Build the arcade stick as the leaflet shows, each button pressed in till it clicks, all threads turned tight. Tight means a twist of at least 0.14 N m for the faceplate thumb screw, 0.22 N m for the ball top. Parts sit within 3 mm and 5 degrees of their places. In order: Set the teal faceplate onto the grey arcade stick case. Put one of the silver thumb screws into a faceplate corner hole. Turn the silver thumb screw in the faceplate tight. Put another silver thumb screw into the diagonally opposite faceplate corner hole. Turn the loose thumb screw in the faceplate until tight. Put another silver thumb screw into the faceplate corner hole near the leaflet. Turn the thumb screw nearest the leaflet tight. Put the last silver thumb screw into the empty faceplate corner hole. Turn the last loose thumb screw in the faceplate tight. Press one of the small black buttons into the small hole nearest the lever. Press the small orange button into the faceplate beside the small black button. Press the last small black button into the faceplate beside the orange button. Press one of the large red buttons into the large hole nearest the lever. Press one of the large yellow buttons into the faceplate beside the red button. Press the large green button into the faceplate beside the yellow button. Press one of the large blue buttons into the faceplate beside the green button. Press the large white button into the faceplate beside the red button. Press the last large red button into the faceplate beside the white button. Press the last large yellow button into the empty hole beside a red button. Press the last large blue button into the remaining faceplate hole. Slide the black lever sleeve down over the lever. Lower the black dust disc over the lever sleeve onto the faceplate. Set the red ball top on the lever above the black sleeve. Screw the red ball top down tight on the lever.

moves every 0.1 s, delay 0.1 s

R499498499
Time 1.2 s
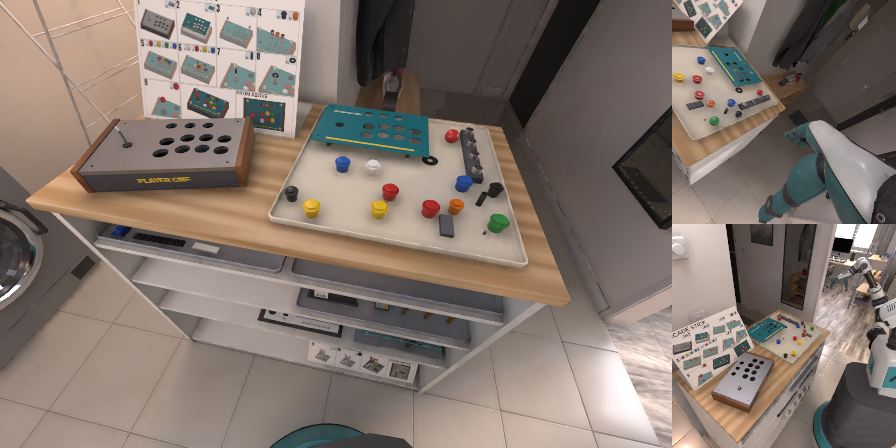C549 R631521310500600500482500598096t515488623i521606624m504606625r487607622l472604602e624528231 E489536

R499496499
R499491498e501495500
R499484496501500500500e502489499
R499478496e502482497
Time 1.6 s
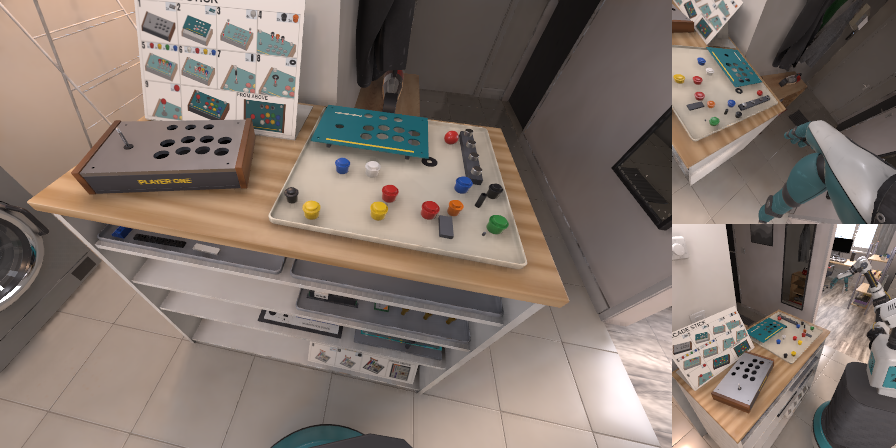C549 R631521310500600500481500598096t515488623i521606624m504606625r487607622l472604602e623528231 E489536

R499474497e500471493
R499469498e497460489
R499468499e496458490
R499472500e499466494
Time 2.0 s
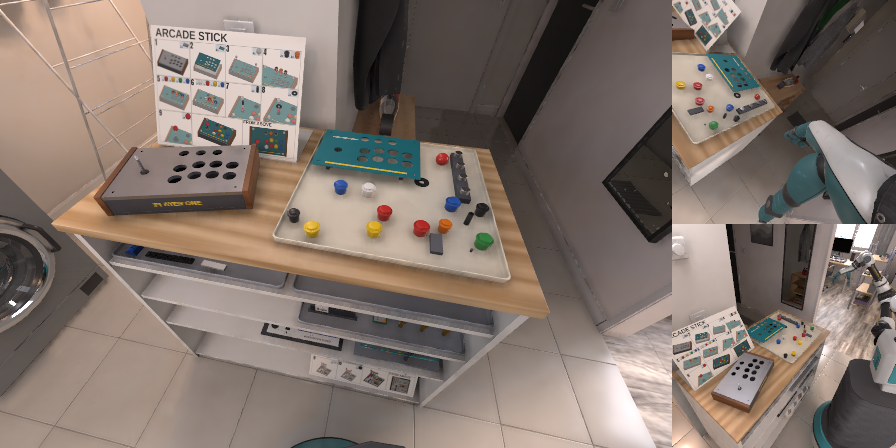C546 R630521315500600500481499598096t515488623i521606624m504606625r487607622l472604602e622527233 E489536

R499474500e500470496
R500475500e500472496
R499476500e501474497
R498474500e500472497
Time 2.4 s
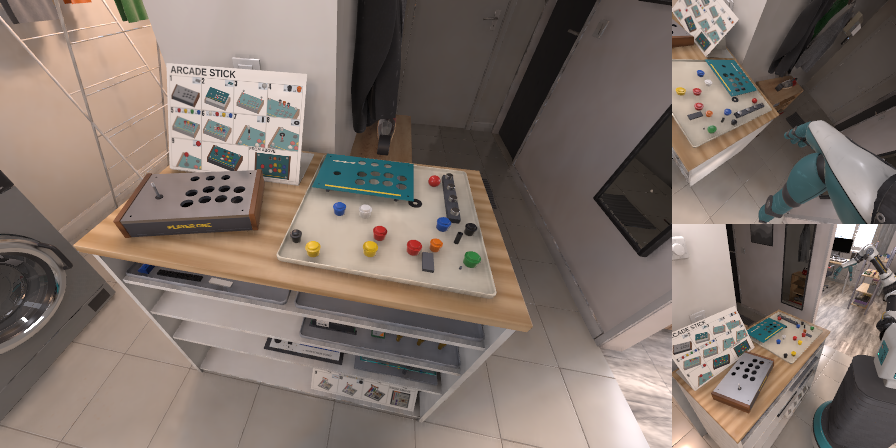C543 R629523321500600500481499598096t515488623i521606624m504606625r487607622l472604602e620524235 E489536

R498474500e500471497
R499474500e499471497
R499476501e500473498
R499476501e500474498
